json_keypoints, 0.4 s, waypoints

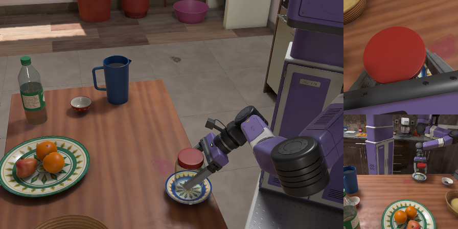R 474 -446 80, 35 -63 -69, -87 -49 0, 89. Camera 1371 -189 964, -77 -26 -58, -34 94 3
{"arm": {"points": [431.1, -371.1, 163.4, 521.1, -419.2, 79.9, 426.0, -473.2, 80.2]}}

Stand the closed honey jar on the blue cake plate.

{"arm": {"points": [431.0, -370.8, 156.4, 516.3, -421.5, 72.7, 429.7, -470.0, 72.6]}}
